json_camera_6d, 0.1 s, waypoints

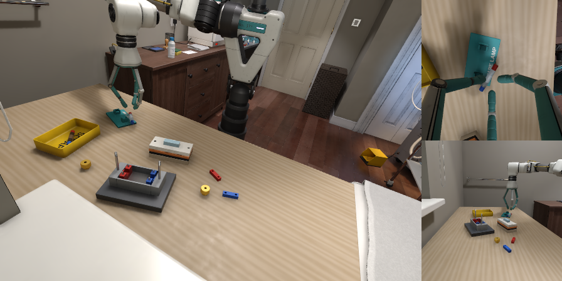R -292 -132 787, -13 82 55, 91 -12 40, 26, tips 0 -20 199, 17 10 199, -17 10 199. Base. Camera 1214, 14 -82 -55
{"arm": {"position": [-0.292, -0.132, 0.787], "rotation": [-0.394, -0.556, 0.731, 0.909, -0.120, 0.399], "gripper": 0.026, "thumb": [0.000, -0.020, 0.199], "index": [0.017, 0.010, 0.199], "middle": [-0.017, 0.010, 0.199]}, "base": [0.000, 0.000, 0.000]}

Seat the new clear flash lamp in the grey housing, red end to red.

{"arm": {"position": [-0.293, -0.127, 0.790], "rotation": [-0.393, -0.557, 0.732, 0.910, -0.118, 0.398], "gripper": 0.027, "thumb": [0.000, -0.019, 0.199], "index": [0.016, 0.010, 0.200], "middle": [-0.017, 0.010, 0.199]}, "base": [0.000, 0.000, 0.000]}
